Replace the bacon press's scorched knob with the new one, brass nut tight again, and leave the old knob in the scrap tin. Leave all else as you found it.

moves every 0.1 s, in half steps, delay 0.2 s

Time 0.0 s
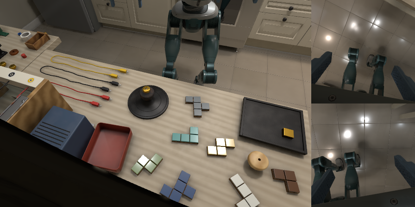C555 R464597444500600501401500515110e434545513 L565579408500600500401500515110e629537447

hold
B503500499
B512501496
B523503491
B535504486
B545504482
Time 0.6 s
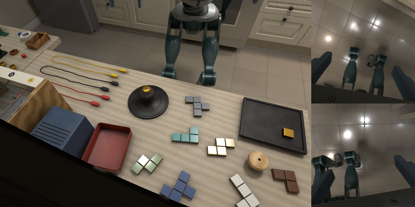C555 R463597442500600501401500516110e434545512 L564579405500600499401500516110e628537445

B554505479
B560505477
B565506475
B567506474
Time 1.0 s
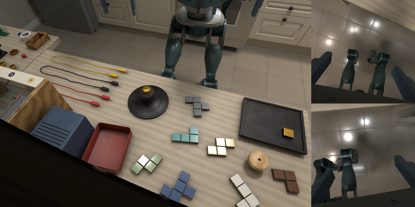C555 R457597427500600501402500521110e433545500 L556579385500600499402500521110e623537423

B567506474
B564505475
B559505477
B553505480
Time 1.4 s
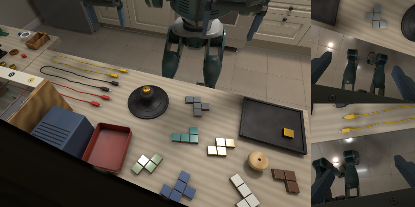C555 R448597406500600501404500528110e429545481 L544579356500600500404500528110e613537390

B545504483
B535503486
B524502490
B512502495
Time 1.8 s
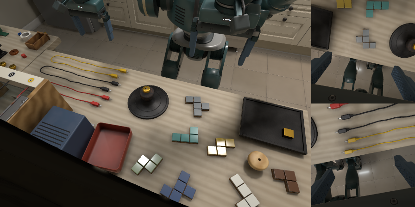C555 R440597391500600501406500534110e425545466 L532580335500600500406500534110e603537364

hold
hold
hold
hold
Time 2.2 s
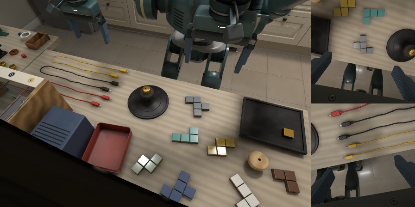C555 R438597388500600501406500535110e424545461 L530579331500600500406500535110e600537356

hold
hold
R496506504494502500460 L500514498494508504460
R493514510488504501460 L500528494489514511460
R489526519480508501460 L501538490483520515460
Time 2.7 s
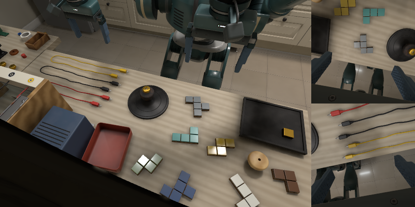C555 R438597388500600501406500535110e424545461 L530579332500600499406500535110e600537356

R485536525472512500460 L501544488481522517468
R485538523468512500460 L499544490481524517500
R487538521470512498461 L500540492483522517500
R491536517474512498500 L500536492485520515500e540518498
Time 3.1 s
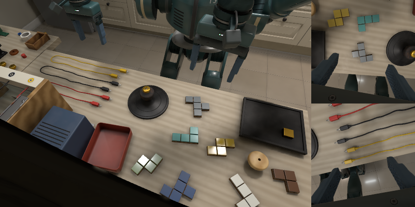C555 R436602392500599487409505540081e419556472 L530587329490599489412497547083e608540355

R495534510476510497500e477702481 L500534492485518513500e536516500
R494532508478510497500e498694462 L500532492485518513500e534520498
R498536504478514493500 L502536492485518515500e536528496
R504540494475518489500 L501540490483522517500e540534496
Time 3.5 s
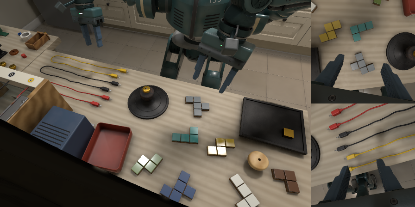C555 R435609395500594466412516544045e412593476 L530595328477595479421494561069e617545354

R521538475483522487500 L499544490481524517500e544538495
R541528452493524484500 L500544492481524519500e544540497
R549516445501520486500e473436484 L502538492483520517500
R539508456505514490500e472432474 L502526494487516511500
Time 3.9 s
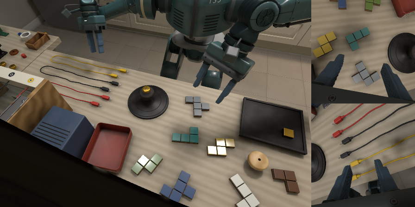C555 R436617393501587451420530551042e417620471 L530604326463589473432494574069e625552353

R530504468508510494500e481460453 L500520498490512507500
R526502470510510493500e490500428 L500518498492510506500
R528500468510510493500 L500518496492510508500
R540500460512512493500 L500520496490510509500
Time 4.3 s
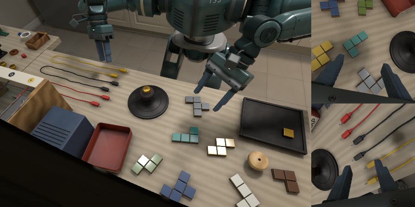C555 R445619383502588453429534561042e412609465 L530610325451582469443497582069e631558353

R557498445518516491500e516514357 L500524496489514511500
R572496432524520493500e528494336 L500522496490512509500
R578494429528522494500e537470346
R578492431528522494500e542448367
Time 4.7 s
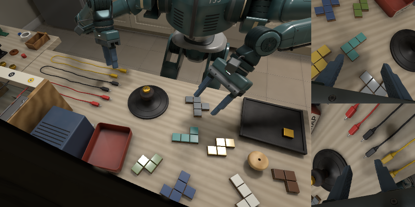C555 R454619374503592462437531571042e413613441 L530615324444576468450499587069e635563353

R578490433528522496500e545434385
R578490435528522496500e552434399 L502500500
R577492439528524496500e557436413
R565494448522520497500e550440435
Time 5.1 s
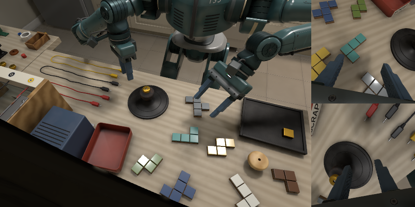C555 R471618360500598482450516585042e422603411 L530616324442575468452500588069e636564353

R546496463514514497500e536450458
R525496481508524498500e515458485
R510498491504550498500e498452504
R504498498500570498500e489438517
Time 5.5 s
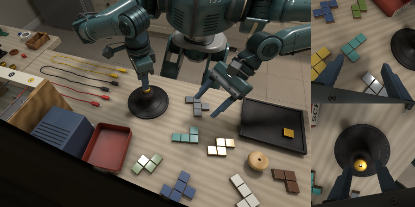C555 R484616349499600498463501593042e433591397 L530616323442575468452500588069e636564353

R502500500498582498500e489428523
R500498500498588498500e493436520
R500500500500588498500
R500500500500588498500
